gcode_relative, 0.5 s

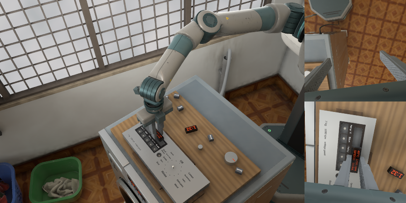R 799 -293 83, 0 0 -100, -100 9 0, 20. L 509 262 268, 0 0 -100, 0 100 0, 128. Camera 1179 242 1049, -37 -53 -76, -76 64 -8

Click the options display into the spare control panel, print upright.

T1 G91 G1 X-0.1 Y0.1 Z-1.2 A0.2 B0.1 C-0.3 S0.3
